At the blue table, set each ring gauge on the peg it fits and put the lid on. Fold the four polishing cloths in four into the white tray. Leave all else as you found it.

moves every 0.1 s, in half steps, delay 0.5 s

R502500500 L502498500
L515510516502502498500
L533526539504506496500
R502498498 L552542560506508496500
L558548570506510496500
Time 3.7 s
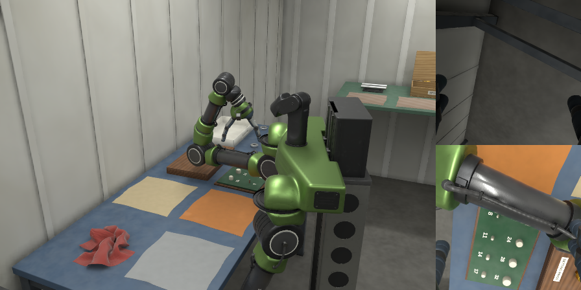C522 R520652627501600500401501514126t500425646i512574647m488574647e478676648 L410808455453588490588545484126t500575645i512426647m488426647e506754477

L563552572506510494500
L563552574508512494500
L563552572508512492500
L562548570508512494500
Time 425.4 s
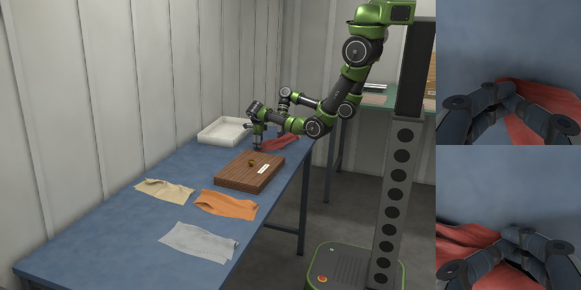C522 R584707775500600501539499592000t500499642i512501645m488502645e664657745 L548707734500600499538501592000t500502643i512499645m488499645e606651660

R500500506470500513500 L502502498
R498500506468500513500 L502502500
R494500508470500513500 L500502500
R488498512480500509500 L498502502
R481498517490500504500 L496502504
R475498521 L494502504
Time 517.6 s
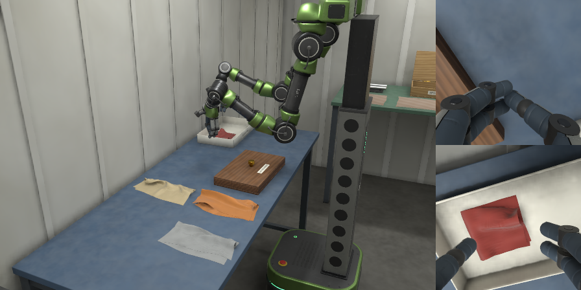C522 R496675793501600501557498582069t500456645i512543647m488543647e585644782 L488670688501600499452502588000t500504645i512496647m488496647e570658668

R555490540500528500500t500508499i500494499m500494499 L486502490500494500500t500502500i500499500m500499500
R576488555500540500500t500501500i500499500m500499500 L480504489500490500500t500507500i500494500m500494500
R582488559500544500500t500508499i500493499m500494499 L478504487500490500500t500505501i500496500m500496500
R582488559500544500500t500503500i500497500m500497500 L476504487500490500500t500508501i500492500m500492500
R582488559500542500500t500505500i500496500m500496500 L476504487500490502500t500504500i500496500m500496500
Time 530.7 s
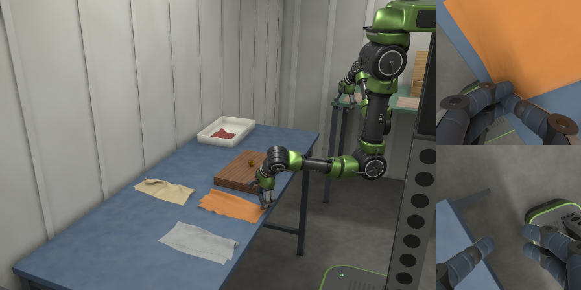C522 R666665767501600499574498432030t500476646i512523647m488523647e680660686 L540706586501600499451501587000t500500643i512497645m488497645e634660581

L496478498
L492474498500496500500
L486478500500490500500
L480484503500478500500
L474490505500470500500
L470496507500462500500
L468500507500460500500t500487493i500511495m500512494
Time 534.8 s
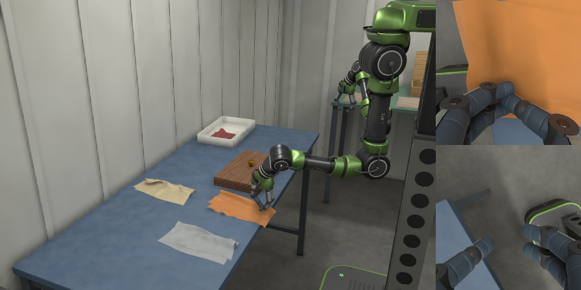C522 R666665767501600499574498432030t500476646i512523647m488523647e680660686 L538707584501600499418502558000t500500642i512498645m488498645e637660581

L504474496
L506464494
L510464492502498502500i500512494
L516468485508496512500t500492495i500507496m500507496
L523474479515494523500t500502501i500499500m500499500
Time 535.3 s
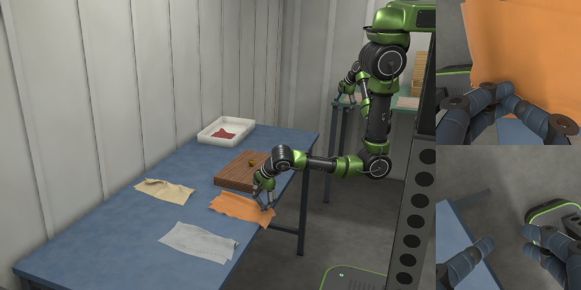C522 R666665767501600499574498432030t500476646i512523647m488523647e680660686 L539707583501600499418502558000t500500642i512498645m488498645e638660581

L529476471521494533500t500518503i500486501m500486501
L533480469523494535500t500511503i500493502m500492502
L533482467523492537500t500516502i500487501m500486501
L533484467521492535500t500505501i500495501m500495501
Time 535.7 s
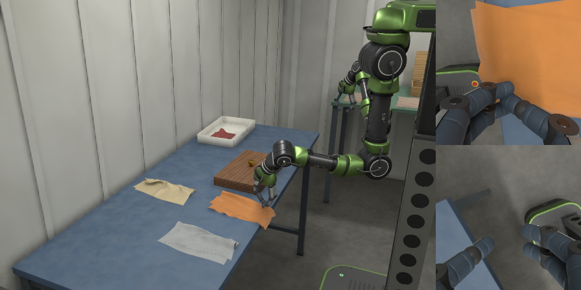C522 R666665767501600499574498432030t500476646i512523647m488523647e680660686 L540701583501600499418501557000t500500642i512498645m488498645e639660581

L533488469521492535500t500512500i500488500m500489500
L531492471521494535500t500504500i500496500m500496500
L527502473519494531500t500511500i500489500m500489500
L525510477517496527500t500503500i500496500m500496500
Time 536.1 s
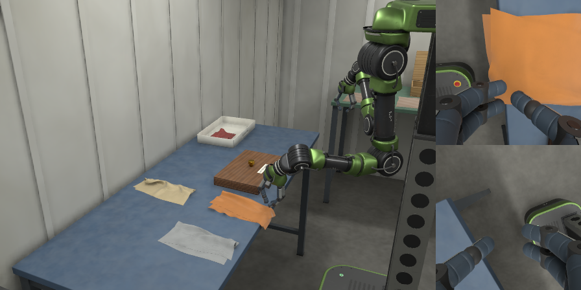C522 R666665767501600499574499432030t500476646i512523647m488523647e680660686 L544697578482598512418479553006t500512645i512489646m488489646e649658585

L521520479515498525500t500511500i500489500m500489500
R500498498 L519526483513500524500t500503500i500496500m500496500
L519528483513500524500t500511500i500489500m500489500
L520528485513500524500t500503500i500496500m500497500
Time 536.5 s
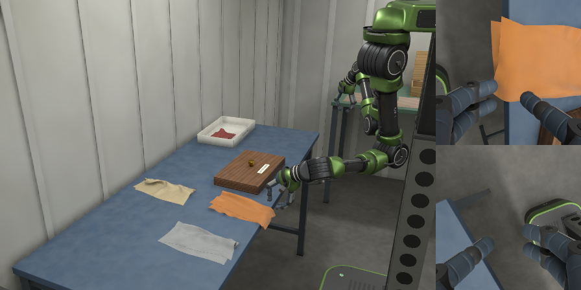C522 R666665767501600499574499432030t500476646i512523647m488523647e680660686 L549695573462589523423455546025t500522645i512480647m488480647e658655594

L519528483513500524500t500510500i500490500m500490500
L517530483513500524500t500503500i500497500m500497500
L517530483513500522500t500509500i500491500m500490500
L518528485513500522500m500493500
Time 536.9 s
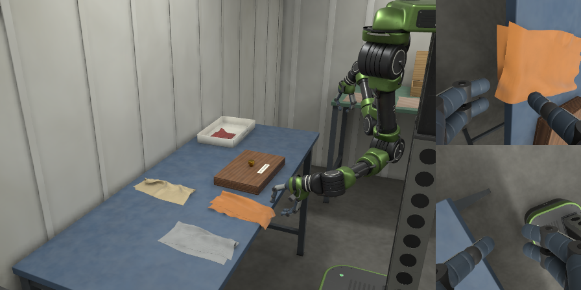C522 R666665767501600499574499432030t500476646i512523647m488523647e680660686 L553698570448580530431440540042t500530645i512471647m488471647e658654602

L512518490
L508510494504500508500
hold
hold
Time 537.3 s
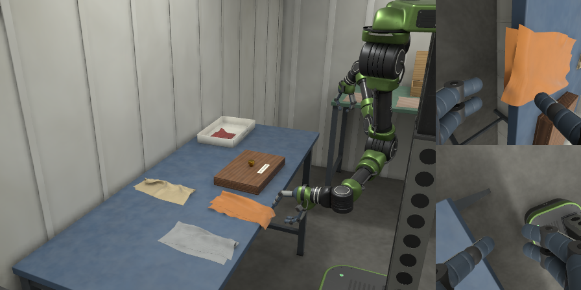C522 R666665767501600499574499432030t500476646i512523647m488523647e680660686 L555703568437569536440428535057t500538645i512464647m488464647e654654606

hold
L490506504
L480510511
L473514515
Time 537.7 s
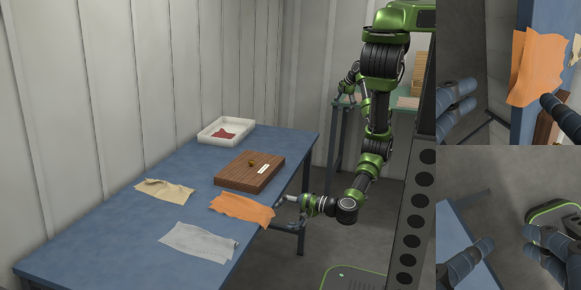C522 R666665767501600499574499432030t500476646i512523647m488523647e680660686 L557706566432562539446422531069t500543645i512458647m488457647e650655606

L471514515
L471512515
L471510515
L472504513
L474502513
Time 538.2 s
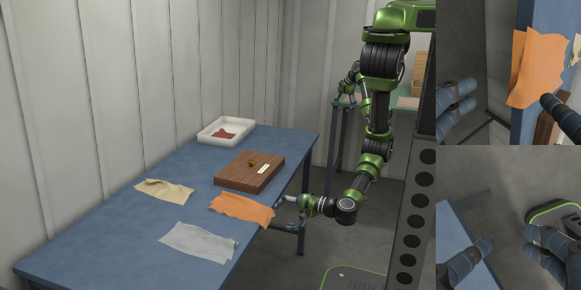C522 R666665767501600499574499432030t500476646i512523647m488523647e680660686 L556706567432562539446422531069t500544645i512458647m488457647e650655605

L474500511
L472500511
L472498511
L472498511
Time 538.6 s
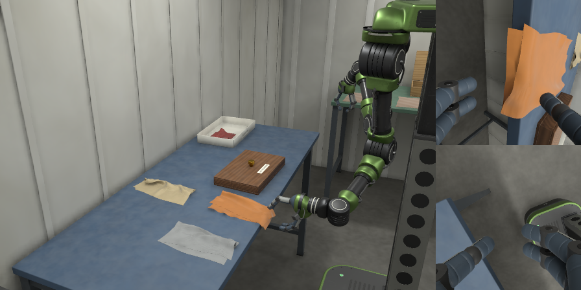C522 R666665767501600499574499432030t500476646i512523647m488523647e680660686 L551709570432562539446422531069t500544645i512458647m488457647e652655601

L474498511
L474498511
hold
hold
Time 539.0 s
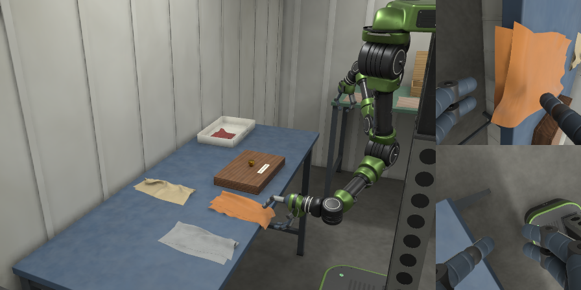C522 R666665767501600499574499432030t500476646i512523647m488523647e680660686 L546709573432562539446422531069t500544645i512458647m488457647e652656598

L498500500
hold
hold
L502498496
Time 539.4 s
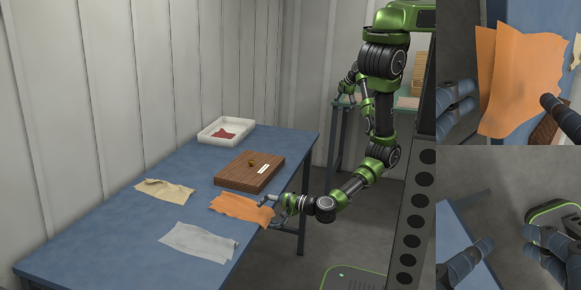C522 R666665767501600499574499432030t500476646i512523647m488523647e680660686 L541709575432562539446422531069t500544645i512458647m488457647e652656595

L504498496t500495500i500503500m500503500
L506496496t500497500
Lt500496500i500503500m500503500
L506496498t500489498i500509499m500509499
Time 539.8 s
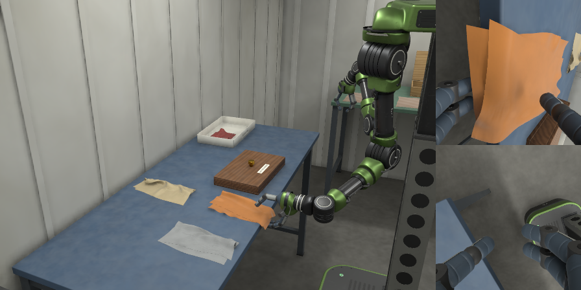C522 R666665767501600499574499432030t500476646i512523647m488523647e680660686 L540709575432562539446422531069t500544645i512458647m488457647e652657595

Lt500495500i500505500m500505500
L506496498t500496500i500505500m500505500
L506498496t500497500i500503500m500503500
L506498496t500489498i500508499m500508499
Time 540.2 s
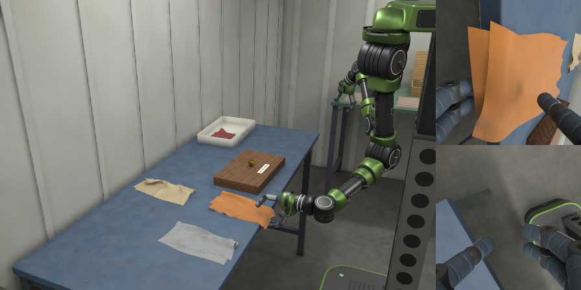C522 R666665767501600499574499432030t500476646i512523647m488523647e680660686 L540709575432562539446422531064t500541645i512460647m488459647e652657595

L506498496t500496500i500505500m500505500
L504496498t500498501i500504500m500505500
L504496498t500498501i500502500
L504496498t500498500i500502500m500502500
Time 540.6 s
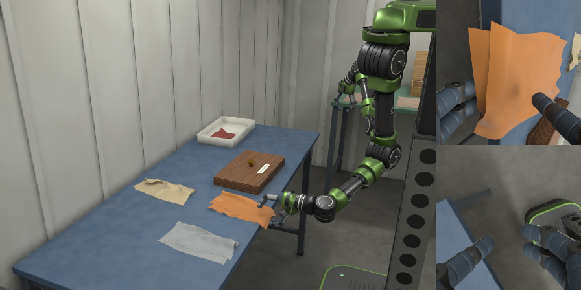C522 R666665767501600499574499432030t500476646i512523647m488523647e680660686 L541708575432562539446422531052t500534645i512466646m488465647e652656595

L506498498t500497500i500503500m500503500
L506498498t500490498i500508499m500508499
Lt500497500i500504500m500504500
Lt500498500i500501500
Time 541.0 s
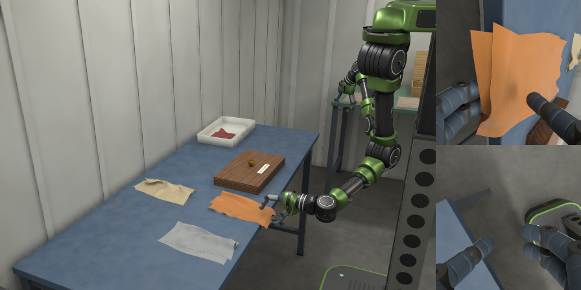C522 R666665767501600499574499432030t500476646i512523647m488523647e680660686 L542708574432562539446422531040t500529645i512471646m488471646e653656596

Lt500492498i500507499m500507499
L502498498t500501501i500499501m500500501
Lt500495499i500505499m500504499
Lt500503502i500501501m500500501
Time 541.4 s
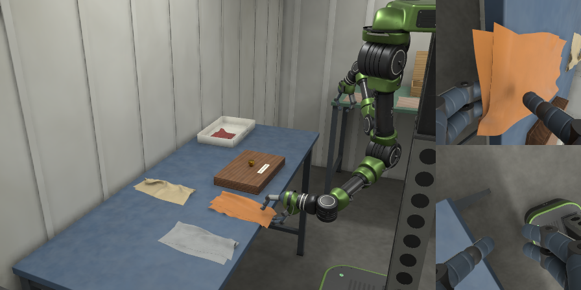C522 R666665767501600499574499432030t500476646i512523647m488523647e680660686 L542707574432562539446422531029t500522644i512476646m488476646e653656597

L502500498t500496499i500503499m500504499
Lt500500501i500501501m500501501
L502500498t500497499i500502499m500503499
Lt500490497i500508498m500508498
L502498498t500499500i500501500m500501500
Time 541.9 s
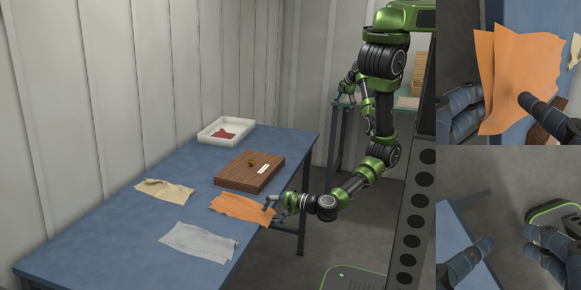C522 R666665767501600499574499432030t500476646i512523647m488523647e680660686 L542707574432562539446422531022t500519644i512480646m488480646e653656597

Lt500495498i500505499m500505499
Lt500506503i500498502m500497502
Lt500505502m500498501
L502500498t500503502i500498501m500499501
Lt500493497i500505498m500505498
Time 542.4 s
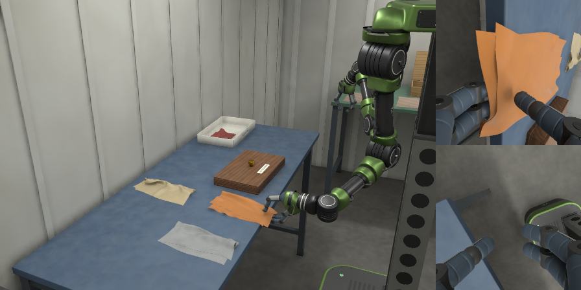C522 R666665767501600499574499432030t500476646i512523647m488523647e680660686 L543707574432562539446422531011t500513643i512485645m488485645e653656597

Lt500497499i500502499m500502499
Lt500492497i500507498m500506498
Lt500489495i500510497m500509497
Lt500489495m500509497
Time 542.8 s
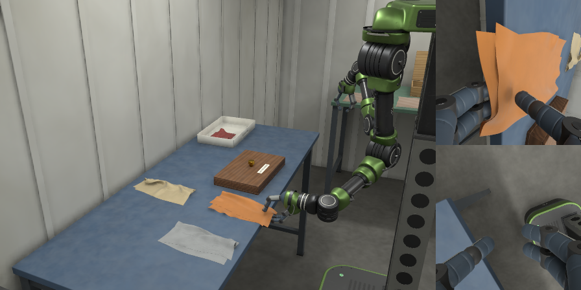C522 R666665767501600499574499432030t500476646i512523647m488523647e680660686 L543707574432562539446422531016t500517645i512484647m488484646e653656597

Lt500506503i500496502m500496502
L502498498t500501502i500500501m500500501
Lt500493498i500506498m500506498
Lt500485493i500511496m500512495
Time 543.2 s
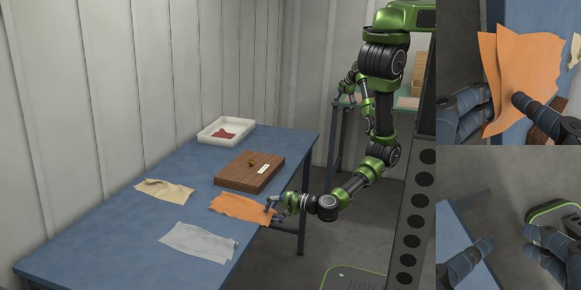C522 R666665767501600499574499432030t500476646i512523647m488523647e680660686 L543707574432562539446422531005t500510643i512488645m488488645e653656597

L502500498t500488494m500510496
Lt500492497i500507498m500507498
Lt500488494i500510496m500510496
Lt500487493i500511495m500511495
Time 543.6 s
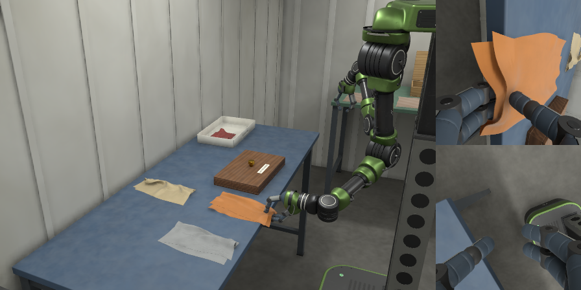C522 R666665767501600499574499432030t500476646i512523647m488523647e680660686 L543707574432562539446422531001t500509643i512491645m488490645e653656597

L502498498t500486493i500512495
Lm500511495
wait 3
Lm500512495
hold
L500490500498500496500
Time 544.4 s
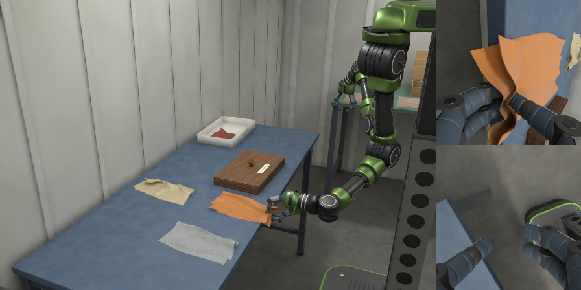C522 R666665767501600499574499432030t500476646i512523647m488523647e680660686 L543707573432562539446422531000t500505643i512494645m488494644e653656597

L496472502496500492500
L492456504494500486500t500485492
L488446504491500484500
L484440507489500480500
L478436509487502478500
L472430513485502477500
L469428515485504477500
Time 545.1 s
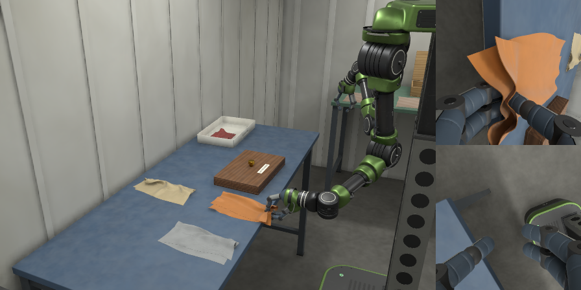C522 R666665767501600499574499432030t500476646i512523647m488523647e680660686 L543704574434565538444424532000t500505643i512494645m488494645e654656597

L467426517485504477500
L467426517485504475500
L467426517485504475500
L467426517487504476500
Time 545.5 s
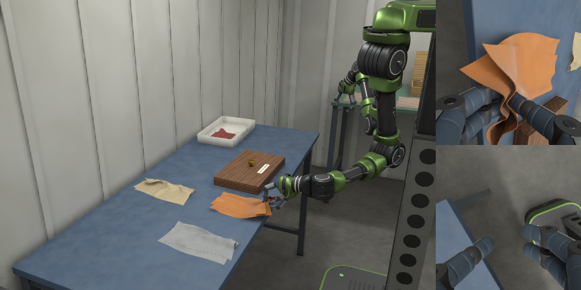C522 R666665767501600499574499432030t500476646i512523647m488523647e680660686 L540694575443575534436433538000t500505643i512494645m488494645e656656596

L467428519487504478500
L465428521487506480500
L465428523487506480500
L467428523489508480500
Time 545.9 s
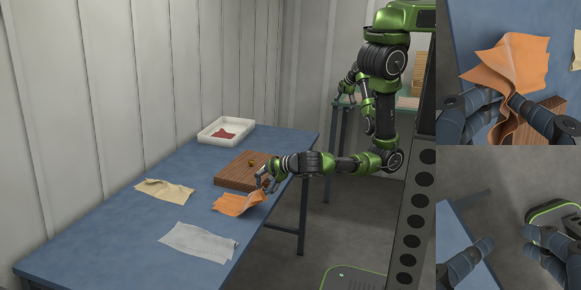C522 R666665767501600499574499432030t500476646i512523647m488523647e680660686 L535682578455585527428448545000t500505643i512494645m488494645e652657589

L467428523489508482500
L467428523489508482500
L467430525487506482500
L467430525487506482500
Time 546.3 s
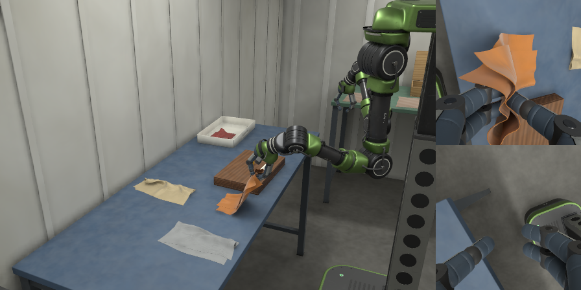C522 R666665767501600499574499432030t500476646i512523647m488523647e680660686 L529670582467592521423461551000t500505643i512494645m488494645e639659582

L471432525487508484500
L477432527489510484500
L483436529492510486500
L487436530492512488500
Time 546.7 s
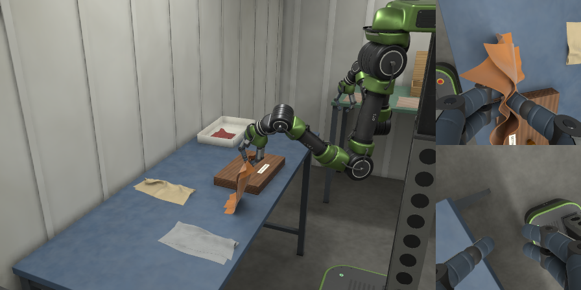C522 R666665767501600499574498432030t500476646i512523647m488523647e680660686 L523658586479596515422474557000t500505643i512494645m488494645e621659579

L489440530492512490500
L491440532492512490500
L495452526494510492500
L499470516496506494500
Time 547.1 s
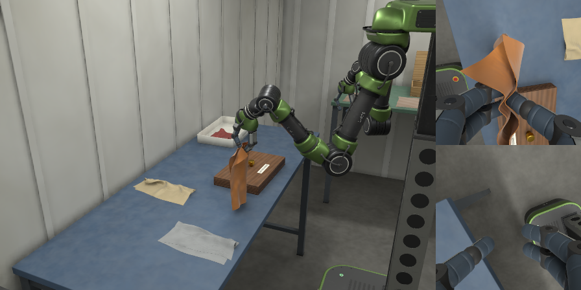C522 R666665767501600499574498432030t500476646i512523647m488523647e680660686 L518647591489599509423486562000t500505643i512494645m488494645e602654578

hold
hold
hold
hold
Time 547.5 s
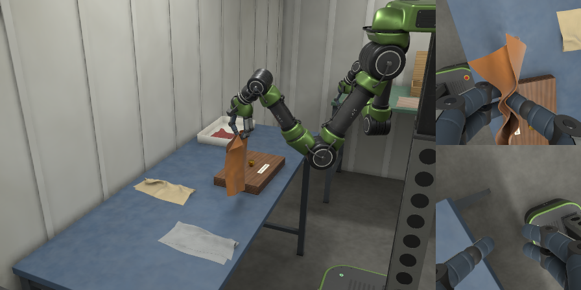C522 R666665767501600499574499432030t500476646i512523647m488523647e680660686 L516636596495600504427494568000t500505643i512494645m488494645e588649581

hold
hold
hold
hold
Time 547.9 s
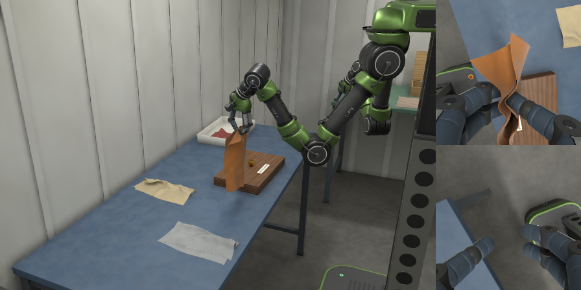C522 R666665767501600499574499432030t500476646i512523647m488523647e680660686 L516634597497600503428496569000t500505643i512494645m488494645e584646582

hold
B504499500
B514496500
B527492500
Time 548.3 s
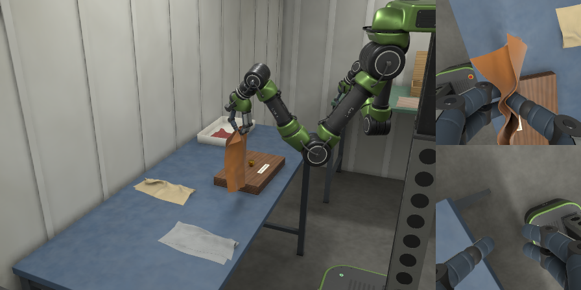C522 R666665767501600499574498432030t500476646i512523647m488523647e680660686 L516634597497600503428496569000t500505643i512494645m488494645e584646582

B539488500
B548486500
B553485500
B553485500
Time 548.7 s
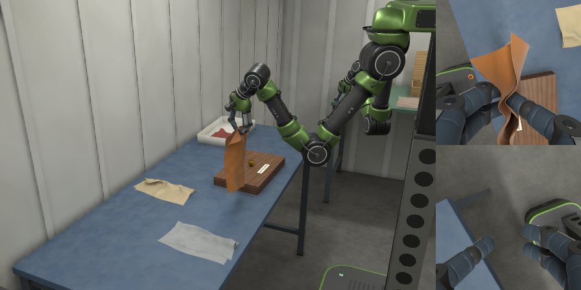C522 R666665767501600499574499432030t500476646i512523647m488523647e679660686 L516634598497600503428496569000t500505643i512494645m488494645e584646582

B549485500
B542487500
B532490500
B520494500
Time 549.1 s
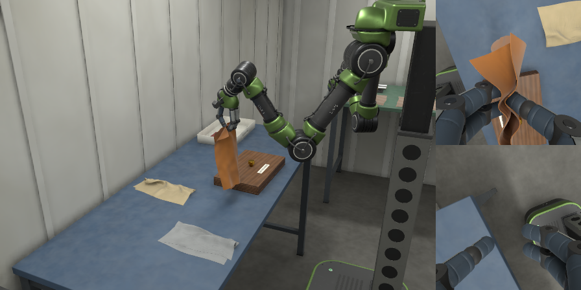C522 R652665779501600499574499432030t500476646i512523647m488523647e668660696 L502634609497600503428496569000t500505643i512494645m488494645e572646592

B509497500
B508495500
B515487500
B526478500
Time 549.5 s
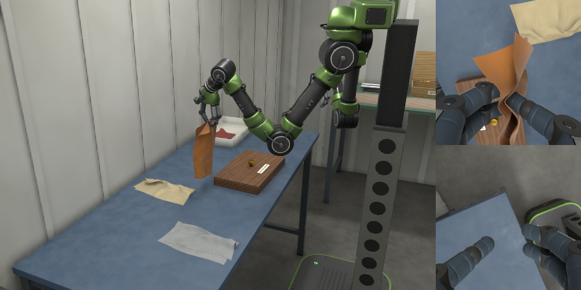C522 R636665793501600499574498432030t500476646i512523647m488523647e652660710 L486634624497600503428496569000t500505643i512494645m488494645e556646607

B536470500
B543464500
B548459500
B550458500
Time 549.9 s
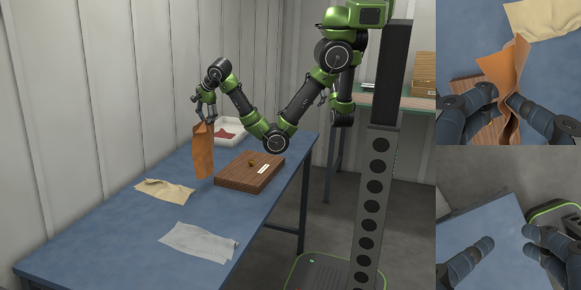C522 R634664796501600499574499432030t500476646i512523647m488523647e648660715 L484634626497600503428496569000t500505643i512494645m488494645e552646611

B550458500
L506496494 B547461500
B542464500
B536470500
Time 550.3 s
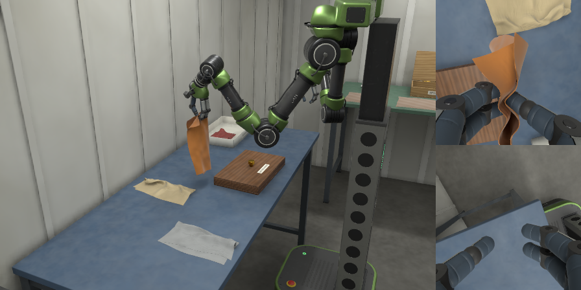C522 R625665815501600499574499432030t500476646i512523647m488523647e640660731 L475634646497600503428496569000t500505643i512494645m488494645e544646627

B528476500
B518485500
B508493500
hold
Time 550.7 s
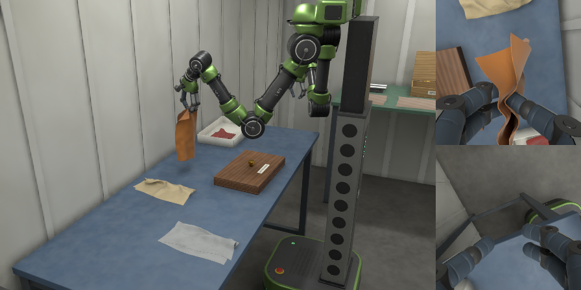C522 R614665839501600499574498432030t500476646i512523647m488523647e629660755 L464634670497600503428496569000t500505643i512494645m488494645e533646652

hold
hold
hold
hold
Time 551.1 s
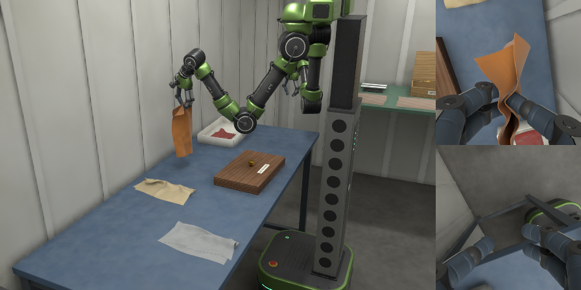C522 R608666852501600498574498432030t500476646i512523647m488523647e622660770 L458634683497600502428496569000t500505643i512494645m488494645e527646666

hold
hold
hold
hold
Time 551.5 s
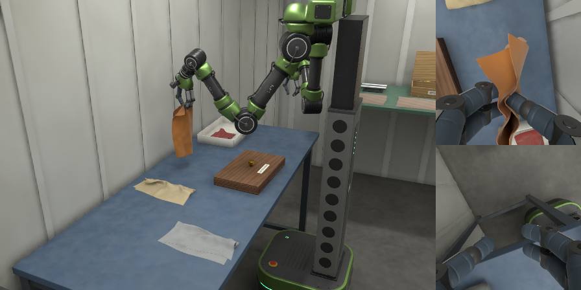C522 R609664850501600499574499432030t500476646i512523647m488523647e622660770 L459634681497600503428496569000t500505643i512494645m488494645e526646666

hold
hold
hold
hold
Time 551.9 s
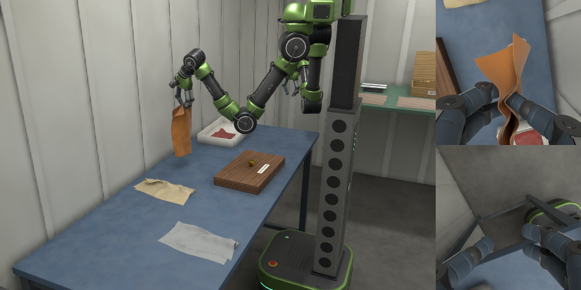C522 R608665852501600499574498432030t500476646i512523647m488523647e622660771 L458634683497600503428496569000t500505643i512494645m488494645e526646667

hold
hold
hold
hold
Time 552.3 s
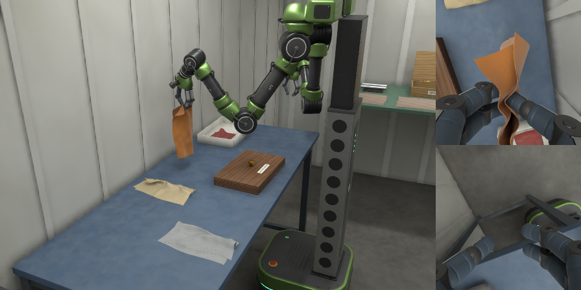C522 R608665851501600499574499432030t500476646i512523647m488523647e622660770 L458634682497600503428496569000t500505643i512494645m488494645e526646667

hold
hold
hold
hold
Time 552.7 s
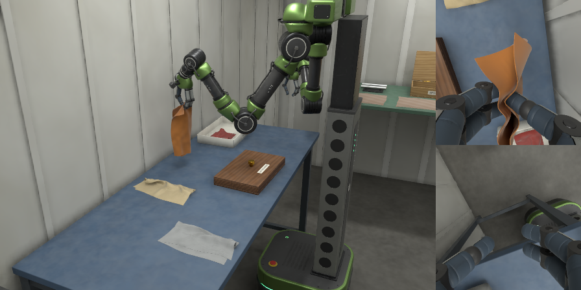C522 R608665851501600499574499432030t500476646i512523647m488523647e622660770 L458634682497600503428496569000t500505643i512494645m488494645e526646667

hold
hold
hold
hold
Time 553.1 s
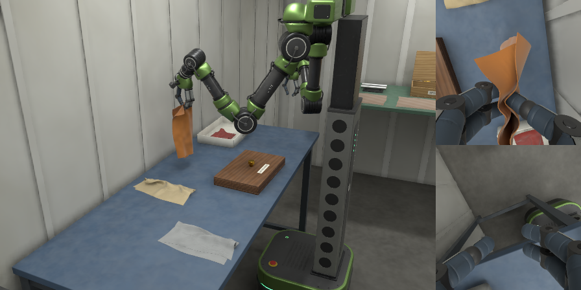C522 R608665851501600499574499432030t500476646i512523647m488523647e622660770 L458634682497600503428496569000t500505643i512494645m488494645e526646667

hold
hold
hold
hold
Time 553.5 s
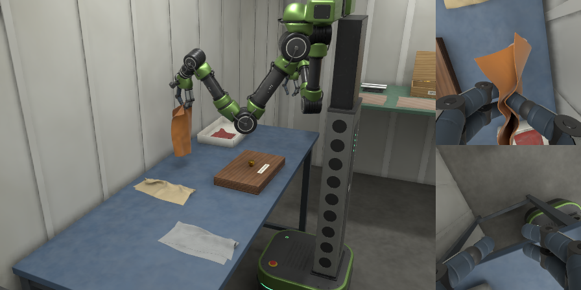C522 R608665851501600499574499432030t500476646i512523647m488523647e622660770 L458634682497600503428496569000t500505643i512494645m488494645e526646667

hold
hold
hold
L511498530502506502500
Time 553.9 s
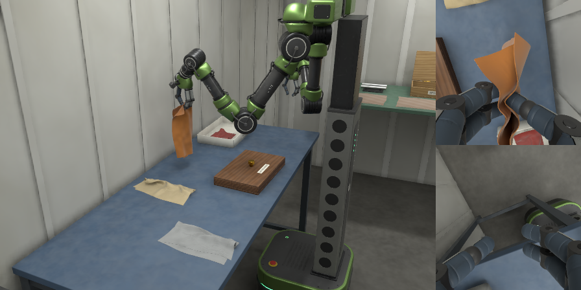C522 R608665851501600499574499432030t500476646i512523647m488523647e622660770 L458634682497600503428496569000t500505643i512494645m488494645e526646667

L522498561502514502500
L529496585504520504500
L531496591504520504500
L529496593504520504500
